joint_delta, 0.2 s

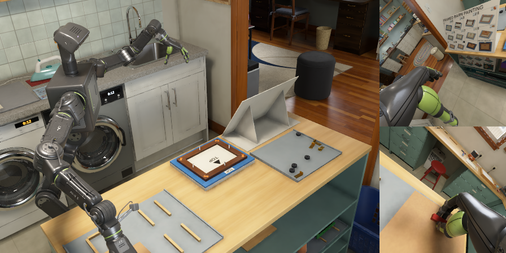R joints 105 96 -129 57 87 -34 24, 296 -811 52, 0 0 -100, 58 -82 0, 8, tips 15 35 124, 25 57 126, 7 58 125, -10 40 62, -21 40 56. L joints 75 57 -36 101 66 -101 29, 508 337 331, 0 0 -100, -100 0 0, 96, tips 15 12 123, 21 -106 124, 4 -106 125, -13 -107 122, -28 -104 102. Torso joints 465. Base. Camera 480 -1636 1061, 3 86 -50, 100 -7 -6

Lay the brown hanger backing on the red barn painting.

R517534603547412406512492t503528488i497485494m499486493r500500498l500500498 L499501501500500500500500 B500500500
